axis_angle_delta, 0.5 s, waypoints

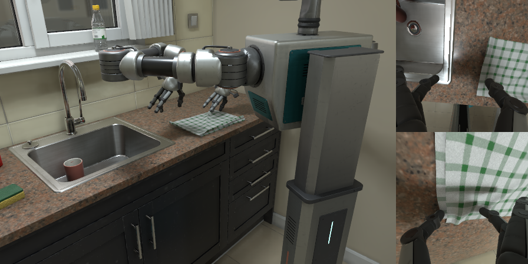R 700 20 199, 8 32 -94, -54 81 23, 68, tips 0 -44 145, 23 100 131, 0 42 147, -23 102 129. L 505 333 313, 14 10 -99, 43 -90 -3, 90, tips 0 55 145, 23 -103 129, 0 -52 147, -23 -102 129. Base. Camera -783 679 750, 86 -32 -39, -35 -94 -2

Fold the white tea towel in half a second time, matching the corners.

right position: 0.0 0.1 -0.6; rotation: 0.34 0.87 0.35 0.1; gripper: 6.7; thumb: 0.0 0.0 0.0; index: 0.0 0.3 -0.3; middle: 0.0 0.0 0.0; ring: 0.0 0.0 0.0
left position: 0.0 0.0 0.0; gripper: 9.0; thumb: 0.0 0.0 0.0; index: 0.0 0.0 0.0; middle: 0.0 -0.1 0.0; ring: 0.0 0.0 0.0
base: 0.0 0.0 0.0
